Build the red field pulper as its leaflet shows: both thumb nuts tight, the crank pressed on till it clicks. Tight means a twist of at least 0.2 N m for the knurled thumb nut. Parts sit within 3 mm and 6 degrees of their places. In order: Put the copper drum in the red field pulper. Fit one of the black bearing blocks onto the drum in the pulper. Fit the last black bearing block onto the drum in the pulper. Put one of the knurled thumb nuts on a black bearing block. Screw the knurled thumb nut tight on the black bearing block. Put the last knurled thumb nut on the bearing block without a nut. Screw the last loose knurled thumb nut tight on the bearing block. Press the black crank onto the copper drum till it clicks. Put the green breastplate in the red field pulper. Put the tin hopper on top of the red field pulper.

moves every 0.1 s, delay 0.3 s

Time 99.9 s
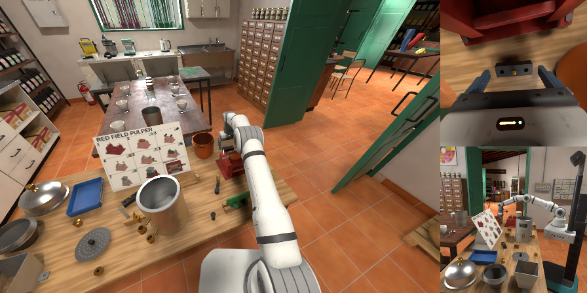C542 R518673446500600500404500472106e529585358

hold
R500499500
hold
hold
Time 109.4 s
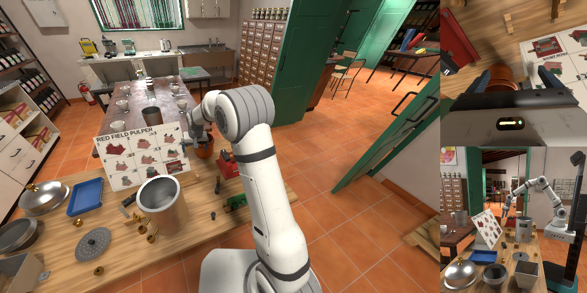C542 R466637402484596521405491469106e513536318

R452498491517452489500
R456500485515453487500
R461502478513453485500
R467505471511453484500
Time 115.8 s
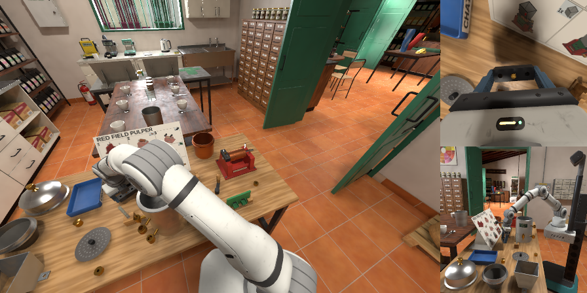C542 R390663351487598512566500575082e468560304

R536472521501515504500
R542468525501519504500
R546465527502520505500
R547464528502520505500
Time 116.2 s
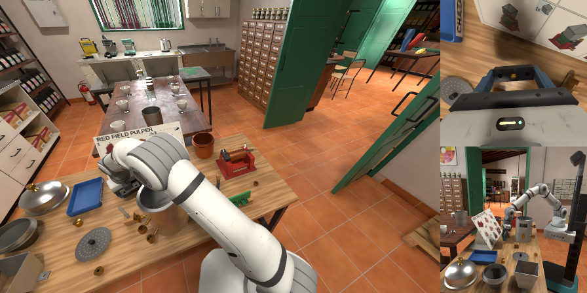C542 R397658355486598514573501568082e474554305

R547464528501520505500
R546465528501520506500
R546465528501520506500
R547464528501520507500
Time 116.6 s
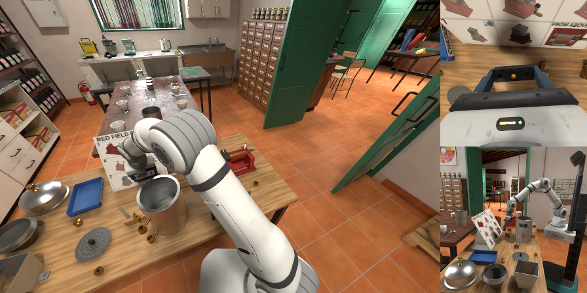C542 R416645366483596521589506545082e489541305

R546464528501520507500
R546464528501520507500
R547466528500519507500
R549470527499519507500
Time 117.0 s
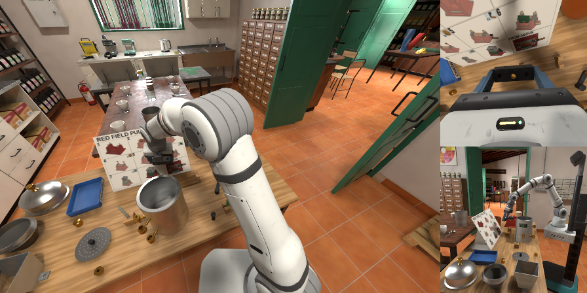C542 R435630378481594527597515517082e504531303

R551479525498520505500
R553489523496520503500
R556499521494519500500
R560507519492519498500
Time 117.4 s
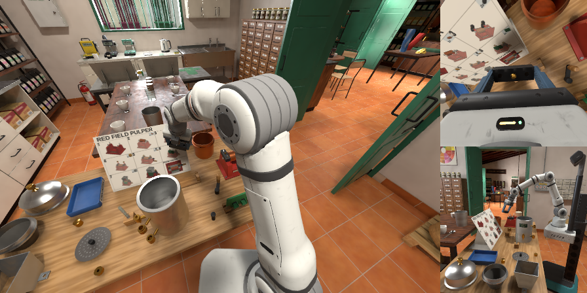C542 R456616390479592532596526489082e516526300

R562512518492520497500
R562513517492520497500
R562513517493520496500
R562513517493520496500
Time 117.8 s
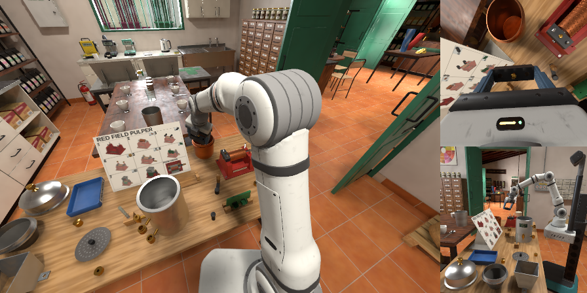C542 R480615399486595529588525460082e523525303

R561514517494520495500
R561514518494520495500
R560513517495520494500
R559513517496520494500
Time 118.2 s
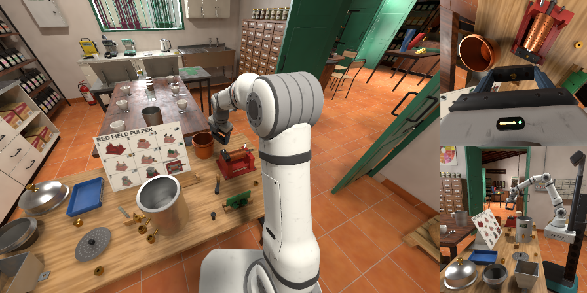C542 R506621406498598521573516433082e529528311

R552515515497517494500
R541519511497514495500
R527521507498509497500
R513522504499504498500
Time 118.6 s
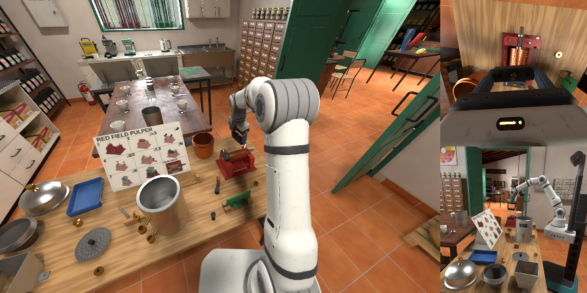C542 R532627414510599512551505414082e535533321

R505518501
R501512500
R500506499
hold
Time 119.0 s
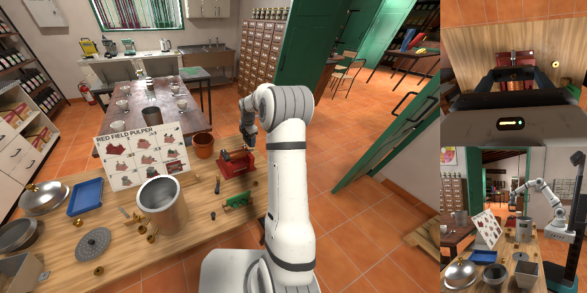C542 R545636417516598507538500407082e539539329

hold
hold
hold
hold
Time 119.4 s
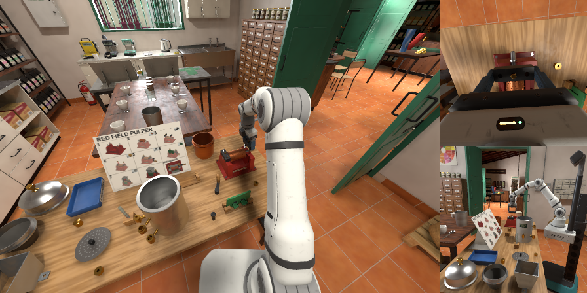C542 R545640417516598507538500407082e539540330

R500499500501501500500
R499500500
R499501500
R499503500
R499504500
R499505499500500499500
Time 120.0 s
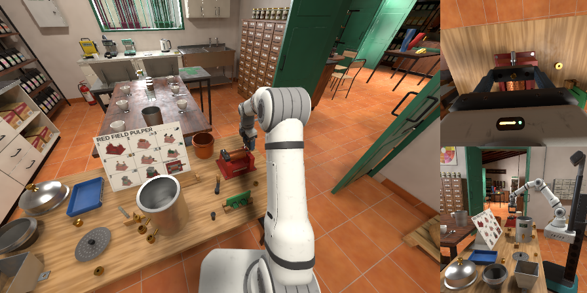C542 R545640417516598508537501407082e539540330

R499504499
R499504500
R500502500
R500501500
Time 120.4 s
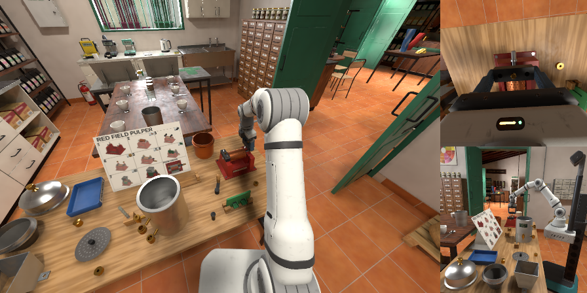C542 R545642417517598508537501407082e538541331

hold
hold
hold
R500501500
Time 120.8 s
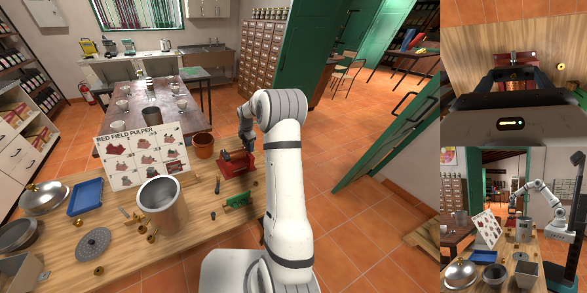C542 R544644417517598507537500407082e538542331

R500504500
R500508500
R500511500
R500512500
R500510500
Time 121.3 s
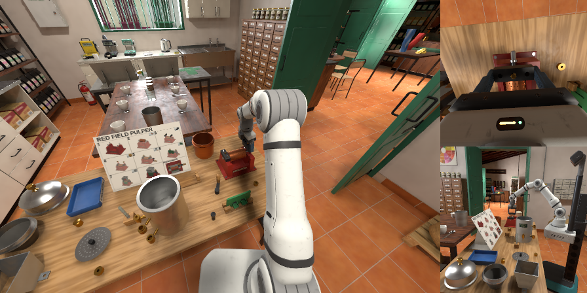C542 R545645417517598507537500407082e538542332

R499506500
R499503500
hold
hold
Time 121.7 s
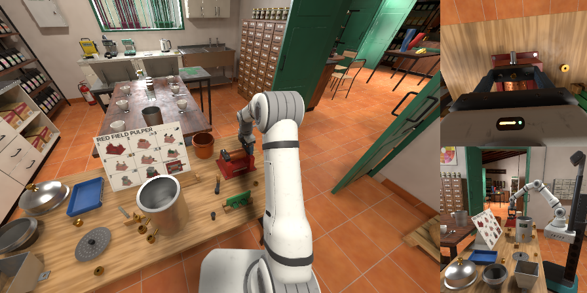C542 R545650417517598507537500407082e538544334

hold
R500500500500500500514
hold
hold
hold
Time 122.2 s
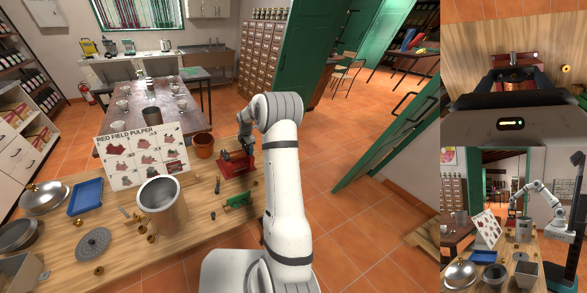C542 R544651418517598507537500407082e538544334

hold
hold
R499497499
R498492499
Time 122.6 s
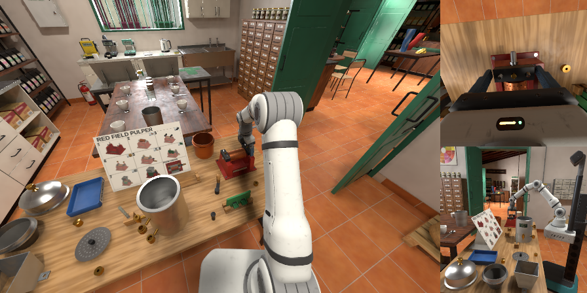C542 R545651418517598507537500407096e538544334

R497485498
R497479498
R497478498
R497481499
R498489499
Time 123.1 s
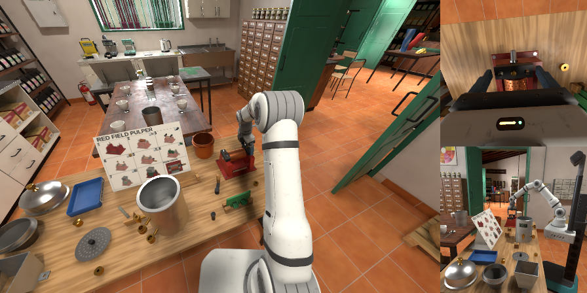C542 R544648417517598507537500407096e538543333

R499495500
hold
hold
hold
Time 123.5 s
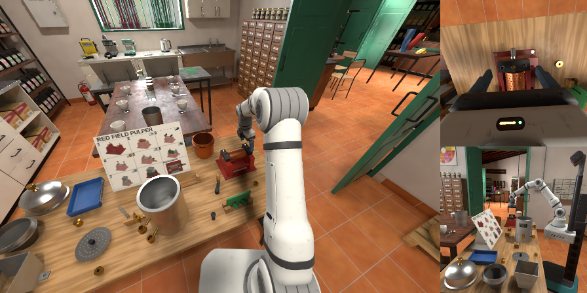C542 R543640417517598507537500407096e537540330

R500499499501505501460
R501498498502512502460
R503497496504523503460
R505497495505533504460
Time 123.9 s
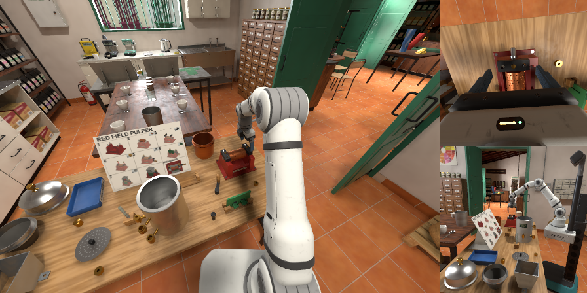C542 R543640417517598507537500407096e537540330

R506496494505541505500
R507495493505547505500
R507494492505550505500
R506494492505551505500
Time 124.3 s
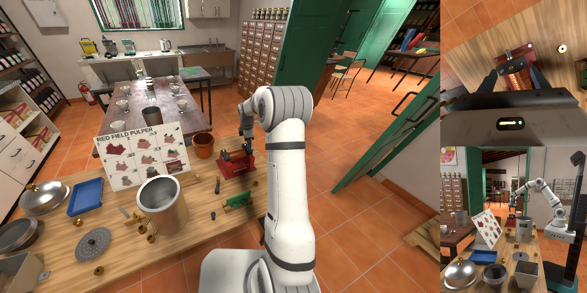C542 R544639415515599507499507400068e538539328

R506495491505551505500
R507497488504551505500
R506499482504551505500
R505502476503552504500
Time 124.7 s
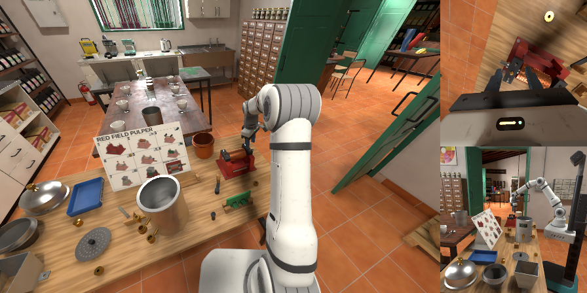C542 R547637412511599505432511428051e540537326

R506506469502552504500
R506509464502551504500
R505510460502551504500
R505510459501551503500
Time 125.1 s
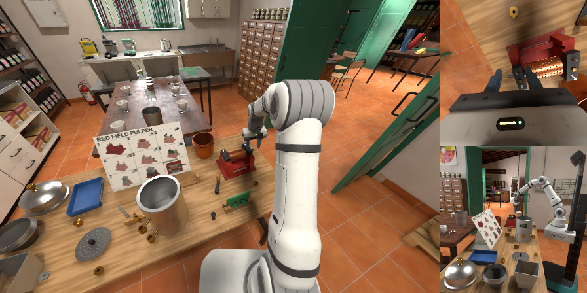C542 R549637403507600503400508495051e543533321

R505511460500551503500
R505512462500549503500
R504515468500542502500
R503519474499533502500
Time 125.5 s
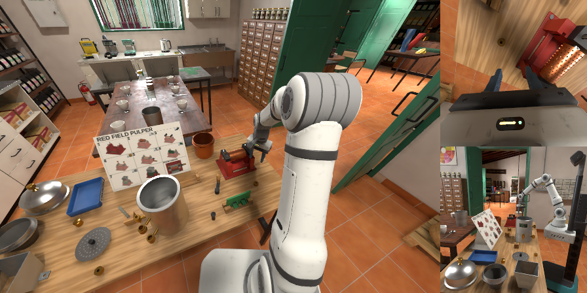C542 R552641387504600502424502565051e544528313

R502522484499521501500
R501521491500511501500
R500516496500505500500
R500511499
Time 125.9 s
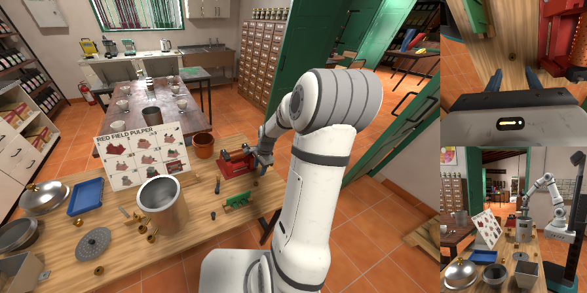C542 R553649374500600500471500596051e546525307

R500506501
R500502500
hold
hold
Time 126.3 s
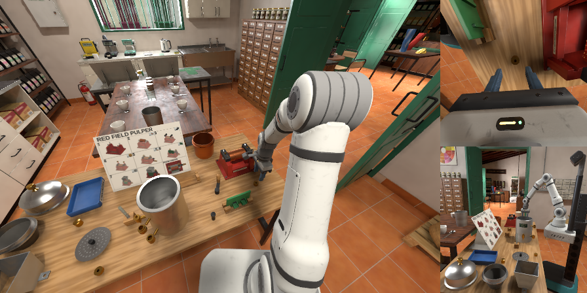C542 R553655373500600500477500597051e546527311

hold
R500504501
R501509501
R501517502500499500500
R501523502
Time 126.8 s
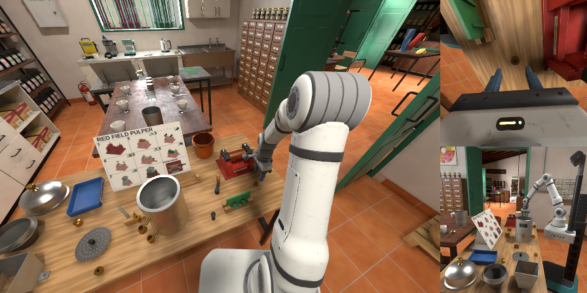C542 R553655373500600500477500597051e546527311

R500529502
R500530502
R500526501
R500519500
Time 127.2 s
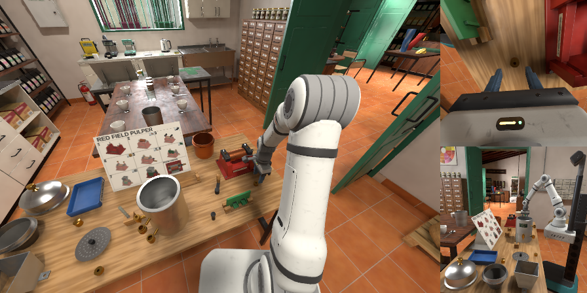C542 R554662374500600500476500597051e547530316

R500512500
R500507500
hold
hold
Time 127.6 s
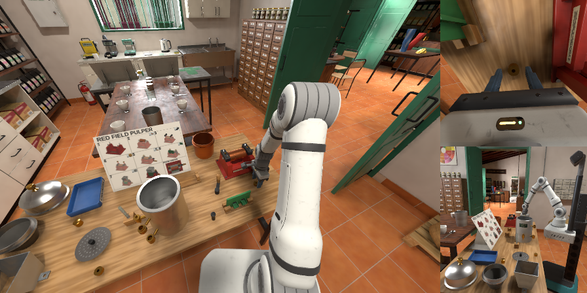C542 R554673374500600500476500597051e548536324

hold
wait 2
R500500500500500501460
R500500500500500501460
R500500500500500500460
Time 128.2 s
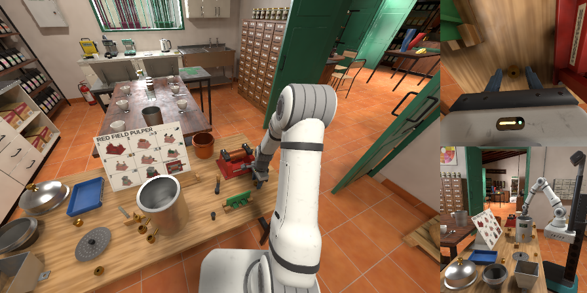C542 R554675374500600500476500597051e548537326

R500500499500500500460
R500500499500500500466
hold
hold
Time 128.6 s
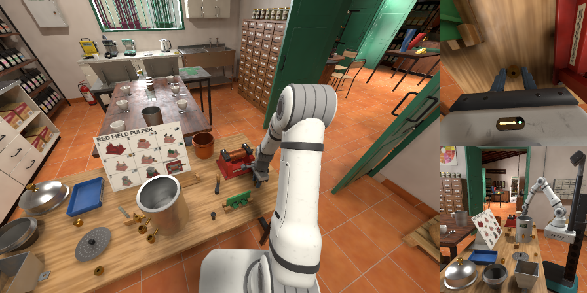C542 R554675374500600500476500597030e548537326

hold
R500497500
R500491500
R500483500
R500475500
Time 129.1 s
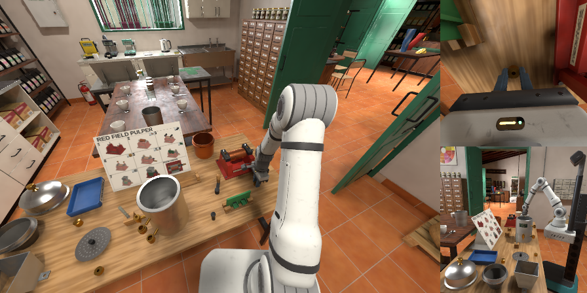C542 R554675374500600500476500597024e548537326

R500474500
R500479500
R500487500
hold
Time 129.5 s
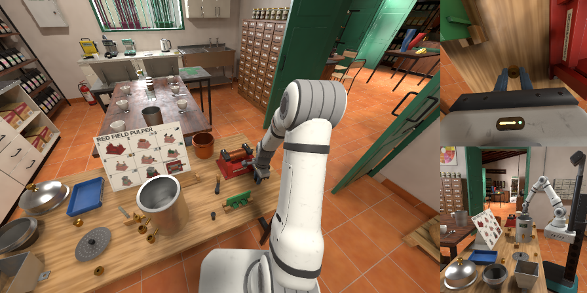C542 R554667374500600500476499597024e548533321

hold
hold
R499495502500494500500
R496489504500487500500
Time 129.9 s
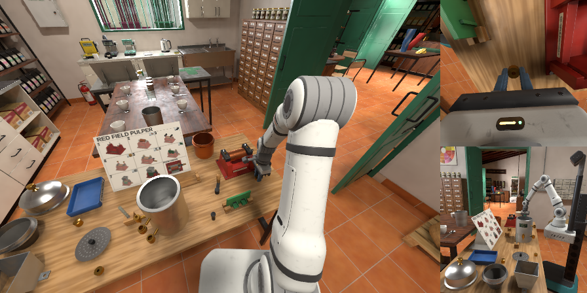C542 R554662374500600500476500597024e547530317

R491480507500476500500
R487473510500465500500
R484465513500456500500
R483460515500450500500
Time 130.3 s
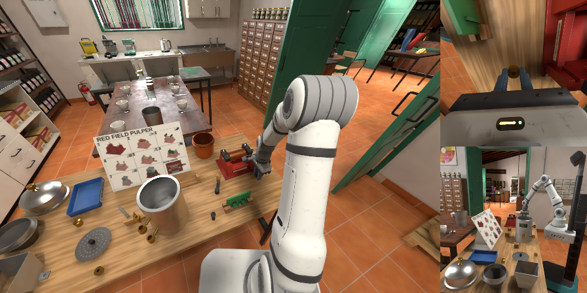C542 R552659375500600500464500593024e547530316

R482458516500447500500
R482458516500447500500
R482458516500447501500
R482458515500447501500
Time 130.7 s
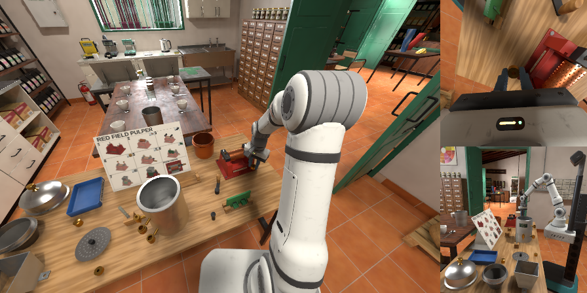C542 R546644381500600500414500550024e543526310

R481459515500447500500
R481460516500447500500
R481467516500447500500
R482476515500447500500
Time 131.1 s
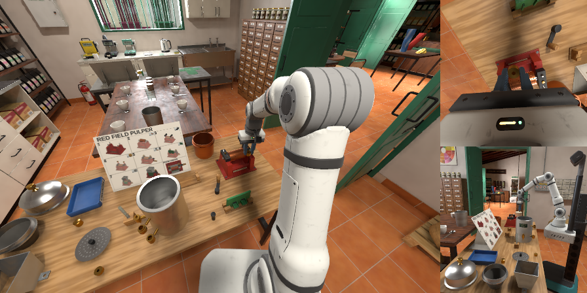C542 R538626387500600501403500475024e541524305

R482490515500447500500
R482501515500447500500
R481509515500447500500
R481513514500447500500
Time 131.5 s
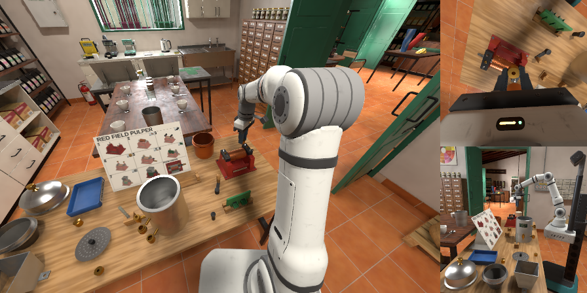C542 R530613394500600500449500414024e538524306

R481514514500447500500
R482515514500447501500
R482515514500446501500
R481515514501447500500
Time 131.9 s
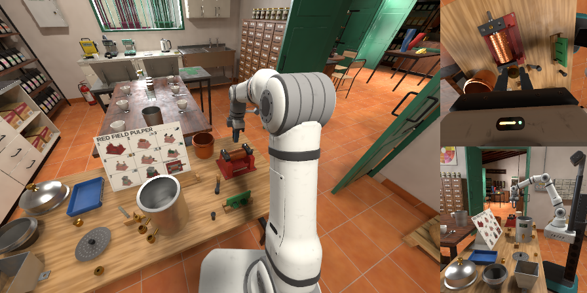C542 R522618400501600500524500403024e535528312

R482515514501449500500
R483515513500452500500
R487518510500460500500
R490521507500470501500
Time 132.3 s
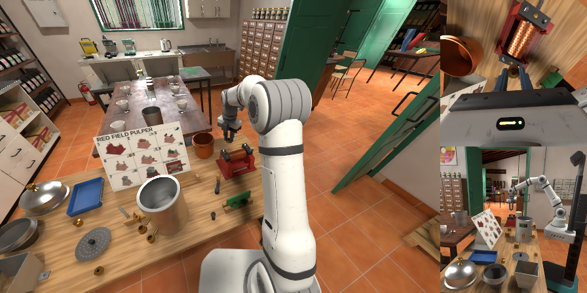C542 R514624406501600500586500448024e531533319

R494521504500483501500
R497520502500492500500
R499515500
R500510499
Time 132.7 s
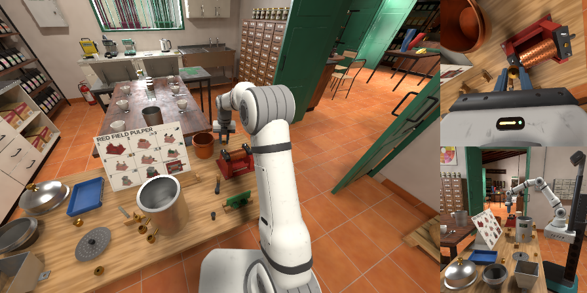C542 R509632410500600500600500499024e528538326

hold
R500501500
hold
hold
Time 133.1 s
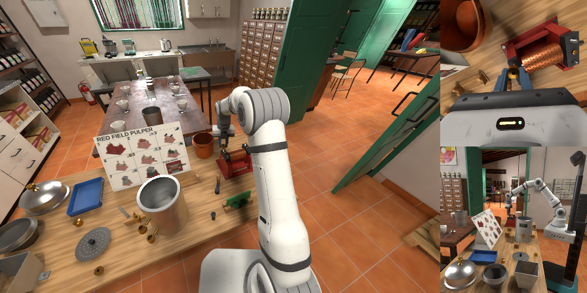C542 R508638410501600500600499503024e527540328

hold
R501500499
R501501499
R501503499
R501504500501501501500
R501505500
R501506499
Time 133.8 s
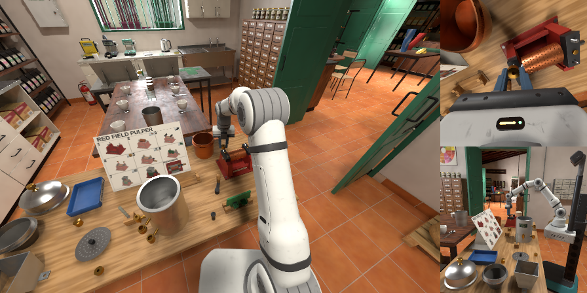C542 R508639410500600500600499502024e527540328

R500506499
R500505500
R500503500
R500502500
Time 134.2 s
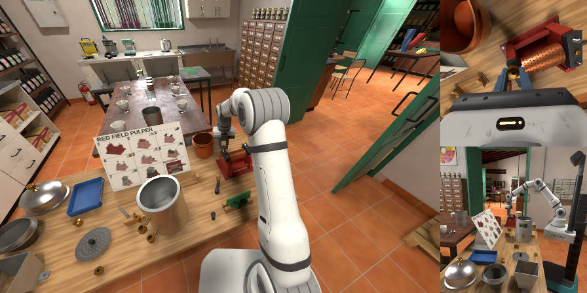C542 R509641410500600501600500502024e527540329

hold
hold
R500502500500525500500
R500502500500550500500
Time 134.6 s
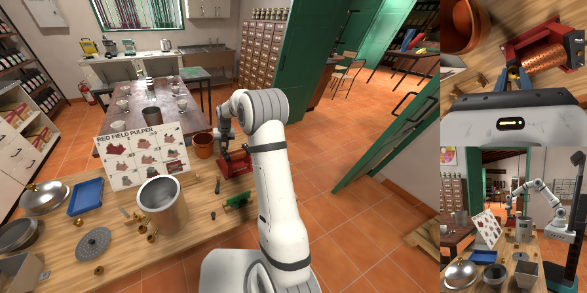C542 R509642411500600501600500502024e527541329

R500502500500560500500
R500502500500561501500
R500502500500562501500
R500501499500562501500
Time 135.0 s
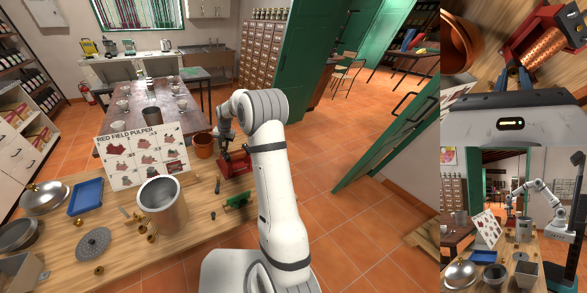C542 R509642410500600501590500457024e527541329

R500501499500562500500
R500501499500562500500
R500501499500561501500
R500501499500561501500
